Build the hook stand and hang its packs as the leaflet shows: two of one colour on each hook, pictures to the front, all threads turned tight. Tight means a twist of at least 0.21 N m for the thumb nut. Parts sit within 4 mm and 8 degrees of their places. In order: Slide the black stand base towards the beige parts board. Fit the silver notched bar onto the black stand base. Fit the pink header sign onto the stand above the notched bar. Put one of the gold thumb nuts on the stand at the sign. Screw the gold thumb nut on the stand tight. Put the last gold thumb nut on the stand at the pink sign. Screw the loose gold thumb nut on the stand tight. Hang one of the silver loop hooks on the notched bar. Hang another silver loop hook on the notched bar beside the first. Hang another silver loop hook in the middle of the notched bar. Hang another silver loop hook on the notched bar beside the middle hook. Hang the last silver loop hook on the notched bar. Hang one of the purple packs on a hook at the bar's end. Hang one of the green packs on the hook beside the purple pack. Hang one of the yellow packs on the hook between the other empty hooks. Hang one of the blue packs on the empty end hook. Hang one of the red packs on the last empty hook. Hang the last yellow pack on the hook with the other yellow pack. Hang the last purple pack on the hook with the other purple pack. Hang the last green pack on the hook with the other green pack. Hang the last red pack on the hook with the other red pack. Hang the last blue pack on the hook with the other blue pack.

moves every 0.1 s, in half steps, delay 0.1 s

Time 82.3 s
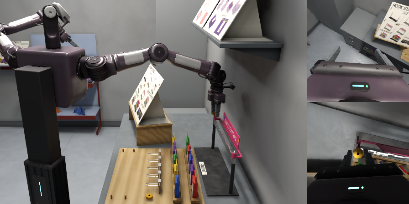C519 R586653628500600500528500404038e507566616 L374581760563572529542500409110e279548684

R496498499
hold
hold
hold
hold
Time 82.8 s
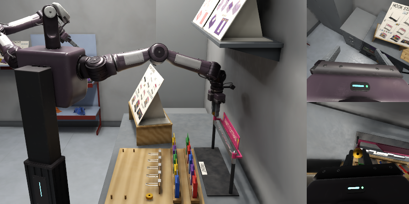C519 R586653628500600500527500404028e507566616 L374580760563572529542500409110e280548684

R496498501502542498500
R496498501502586498500
R496498501502602500500
R496498499500604502500
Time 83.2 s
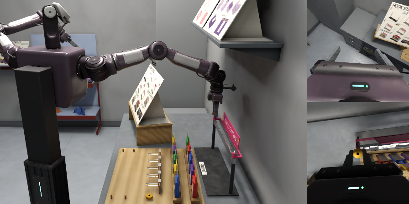C519 R586653628501600500487500401028e506563617 L374581760563572529542500409110e280548684

R496498499500604500500
R496498499502604500500
R496498501502604500500
R496498499500602500500
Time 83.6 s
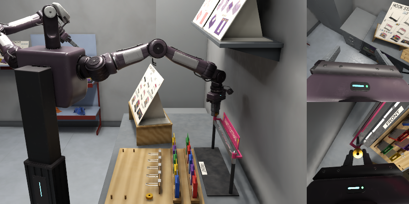C519 R586653628500600500420500440028e506560615 L374581760563572529542500409110e280548684

R496498499500602500500
R496498499502604500500
R496498499502604500500
R496498499500602500500
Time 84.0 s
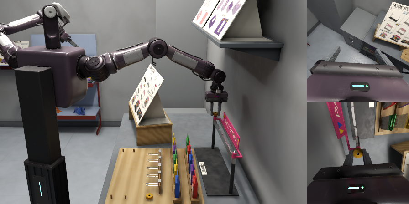C519 R586653628500600500401500514028e506558613 L374581760563572529542500409110e280548684

R496498499500602500500
R496498499502602500500
R494498499502602500500
R494498499500602500500
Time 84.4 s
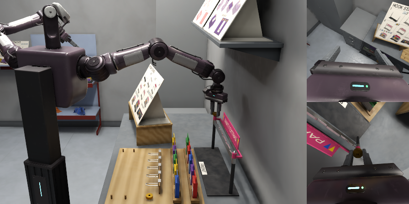C519 R587653628500600500440500580028e506559612 L374581760563572529542500409110e280548684

R494498499500602500500
R494498499500602500500
R494498499502602500500e507532505
R494498499502602500500
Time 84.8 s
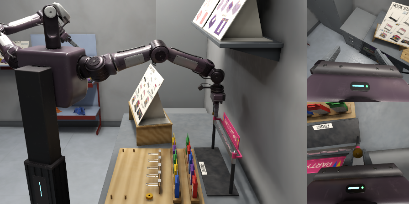C519 R587653628500600500504500600028e507562611 L374581760563572529542500409110e279548684

R494498499502602502500e502514508
R494498501500602502500e500504508
R494498501500602500500
R494498501500602500500e501504504
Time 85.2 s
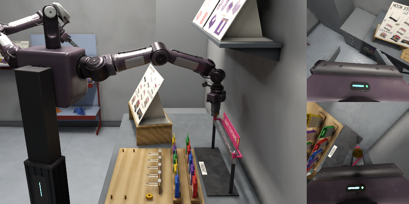C519 R586653628500600500580500560028e508565611 L374581760563572529542500409110e279548684

R496498499502602500500e499500504
R496498499502602500500e500502502
R496498499500602500500e500504508
R496498501500596500509
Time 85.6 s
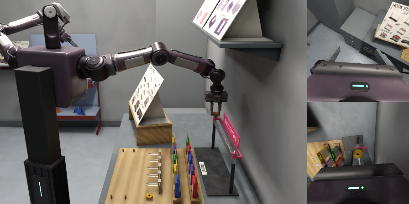C519 R586653628500600500599500486028e508565611 L374580760563572529542500409110e279548684

R496498501500558500500e501504504
R496498501502520500500
hold
hold
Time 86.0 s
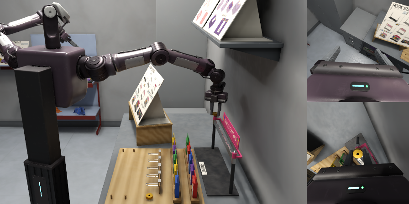C519 R586653628500600500588500452028e508565611 L374581760563572529542500409110e279548684

hold
hold
hold
R495496495500492500500
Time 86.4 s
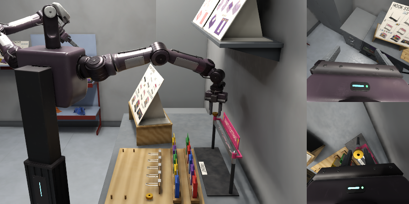C519 R586653629500600500588500452037e508565611 L374581760563572529542500409110e279548684

R495496495500456500500
R496496499500418500500
R496496499500400500500
R496498499500398500500
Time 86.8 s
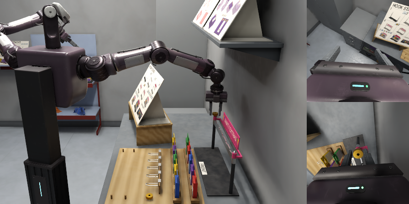C519 R586653628500600500600500493037e508563611 L374580760563572529542500409110e279548684

R496498499500398498500
R498496498500398498500
R497496497500398500500
R495498497500398500500
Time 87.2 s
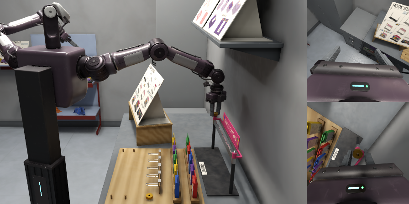C519 R586653628500600500576500566037e507560611 L374581760563572529542500409110e279548684

R496498499502398500500
R496496499502400500500
R498496498500400498500
R498498498500398498500
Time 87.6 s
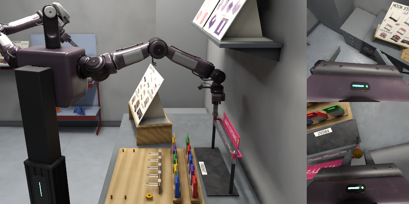C519 R586653628500600500507500600037e506558613 L374581760563572529542500409110e279548684

R496498499500398500500
R496498499500400500500
R498496498500398500500
R498496498500398500500
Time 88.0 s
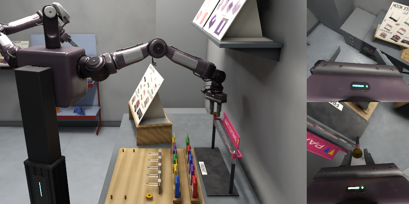C519 R586653628500600500435500576037e506559615 L374581760563572529542500409110e279548684

R496498499502400500500
R496498499502400500500
R495498497500398500500
R496496499500398500500e502510502
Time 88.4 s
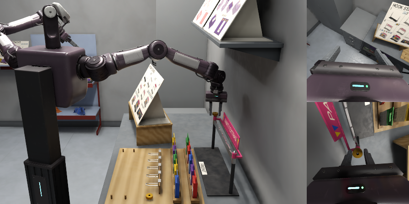C519 R586653628500600500400500508037e506562616 L374581760563572529542500409110e279548684

R496498499500398500500e500502500
R496498499500398500500e500502500
R495496497500398500500e502504498
R496496499500398500500e502506500
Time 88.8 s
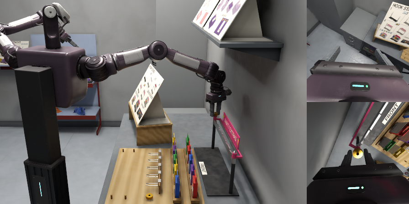C519 R586653628500600500424500435037e506563616 L374581760563572529542500409110e279548684

R498498498500398500500e500504502
R496498499500398500500
R496496499500398500500e502512502
R495498497500406500500
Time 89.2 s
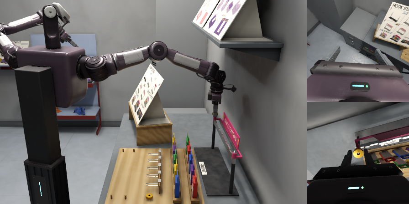C519 R586653628500600500492500400037e507563616 L374581760563572529542500409110e279548684

R496498499500442500500
R495498497500480500500
hold
R496496499500500500489
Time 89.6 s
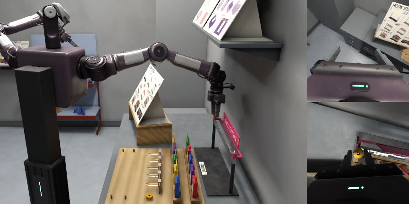C519 R586653628500600500528500404037e507565616 L374581760563572529542500409110e279548684

hold
hold
hold
hold
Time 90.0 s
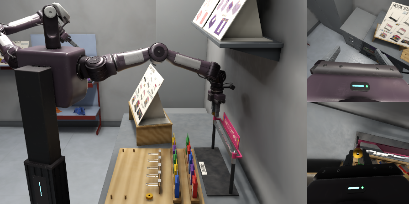C519 R586653628500600500528500404028e507566616 L374580760563572529542500409110e280548684

hold
R496498499502544498500
R496498499502588498500
R496498501500602500500
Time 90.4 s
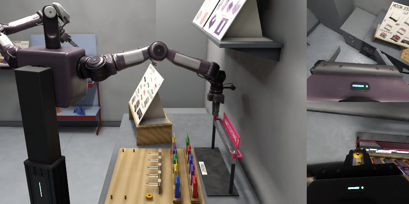C519 R586653628501600500506500400028e507564616 L374581760563572529542500409110e280548684

R496498501500602502500
R496498501502604500500
R496498499502604500500
R496498499502602500500
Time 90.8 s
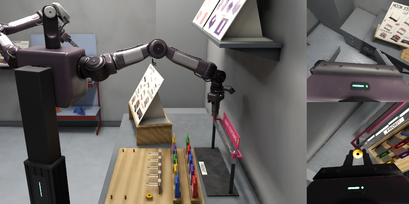C519 R586653628500600500433500425028e506560616 L374580760563572529542500409110e280548684

R496498499500602500500
R496498499500602500500
R496498499502602500500
R496498499502604500500
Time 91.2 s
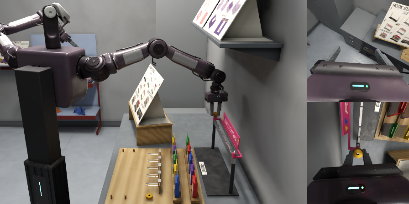C519 R586653628500600500400500494028e506558614 L374581760563572529542500409110e280548684

R496498499502604500500
R496498499500602500500
R496498499500600500500
R496498499502602500500
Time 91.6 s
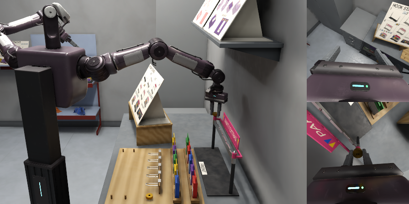C519 R587653628500600500425500566028e506559612 L374581760563572529542500409110e280548684

R494498499502602500500
R494498499500602500500
R494498499500602502500
R494498499502602500500
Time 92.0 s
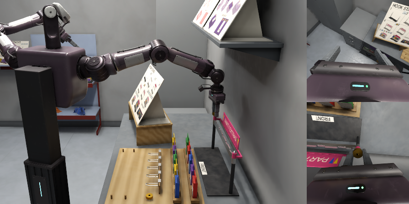C519 R587653628500600500494500600028e507562611 L375580760563572529542500409110e279548684

R494498499502602500500
R494498499500602500500
R494498499500602502500e502510508
R496498501502602500500
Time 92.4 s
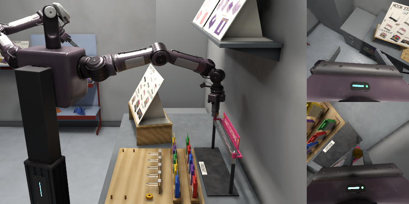C519 R586653628500600500567500575028e508565611 L374580760563572529542500409110e279548684

R496498501502602500500e501506504
R496498499500602500500e499502506
R496498499500602500500e499502506
R496498499500602500500e501504504
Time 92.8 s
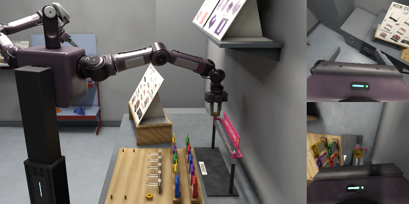C519 R586654628500600500600500506028e508565611 L374581760563572529542500409110e279548684

R496498499502596500509
R496498499502558500500e499504506
R494498499500520500500
hold
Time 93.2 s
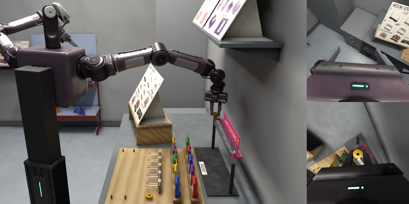C519 R586654628500600500588500453032e508566611 L374580760563572529542500409110e279548684

R498496498
hold
R498498498500492500500
R496498499500456500500
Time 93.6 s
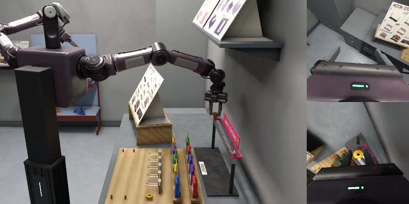C519 R586654628500600500588500453037e508565611 L374581760563572529542500409110e279548684

R495496497500418500500
R495496497502402500500
R496496499502398500500
R496496499500398500500
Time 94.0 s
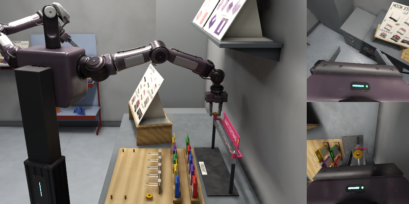C519 R586654628500600500599500512037e507563611 L374581760563572529542500409110e279548684

R496496499500398498500
R498498498500398498500
R497498497500398500500
R496496499500398500500
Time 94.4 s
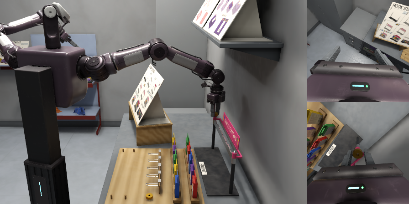C519 R586654628500600500561500579037e506560612 L374581760563572529542500409110e279548684

R496498499500398500500
R496498499502400500500
R498496498502400500500
R498496498500398498500
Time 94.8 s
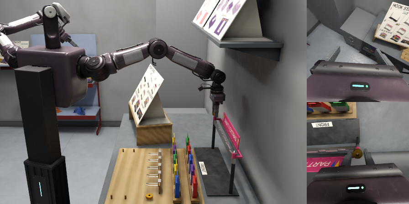C519 R586654628500600500488500599037e506559613 L374581760563572529542500409110e279548684

R495498497500398498500
R496498499500398500500
R498496498500398500500
R496498499502398500500
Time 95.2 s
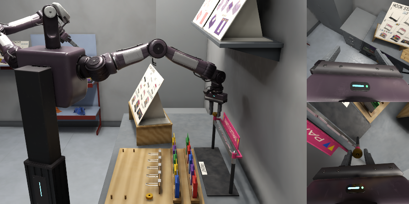C519 R586654628500600500421500561037e506560615 L374581760563572529542500409110e279548684

R496498499502400500500
R495498497500400500500
R496496499500400500500e502512502
R496498499500398500500e502504498
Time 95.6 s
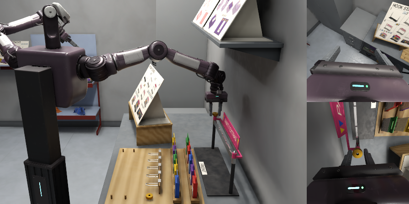C519 R586654628500600500401500488037e506563617 L374581760563572529542500409110e279548684

R496496501500398500500e502506500
R498496498500398500500e502504498
R495498497500398500500
R495498497500398500500e500504502
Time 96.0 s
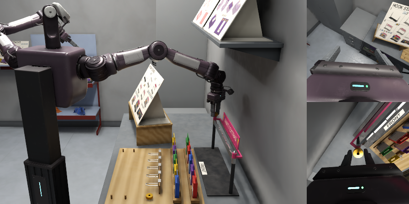C519 R586654629500600500438500421037e506563616 L374581760563572529542500409110e279548684

R495498497500398500500e500500500
R496496499500398500500
R496496499500404498500
R496498499500440500500
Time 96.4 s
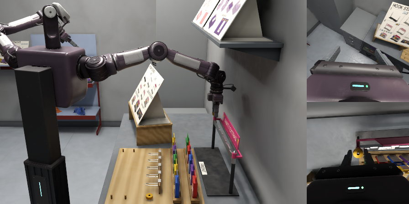C519 R586653628500600500511500401037e507564616 L374581760563572529542500409110e279548684

R496498499500480500500
hold
R496496499500502500489
hold
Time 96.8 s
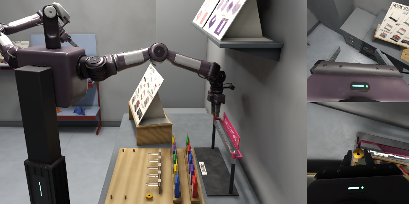C519 R586654628500600500528500404037e507566616 L374581760563572529542500409110e279548684

hold
hold
hold
hold
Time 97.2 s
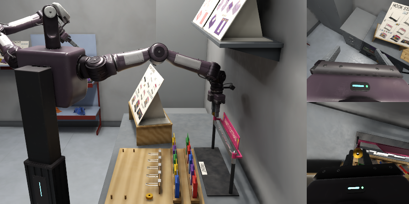C519 R586653628500600500528500404028e507566616 L374580760563572529542500409110e280548684

hold
hold
R496498501502542500500
R496498501502586500500
R496498501500602500500
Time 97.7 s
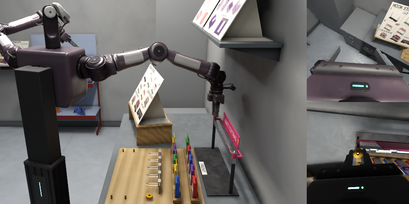C519 R586653628500600500515500401028e507565616 L374581760563572529542500409110e280548684

R496498501500604500500
R496498499500604500500
R496498499500602500500
R496498499502602500500
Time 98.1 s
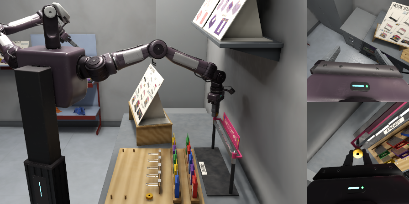C519 R586654628500600500434500425028e506561616 L374581760563572529542500409110e280548684

R496498499502604500500
R496498499500604500500
R496498499500602500500
R496498499502602500500
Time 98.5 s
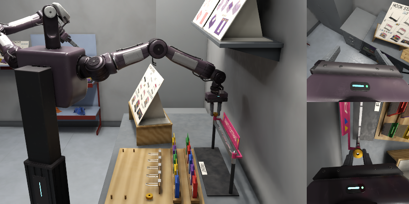C519 R586654628500600500400500495028e506559614 L374581760563572529542500409110e280548684

R496498499502602500500
R496498499500602500500
R496498499500602500500
R494498499500602500500
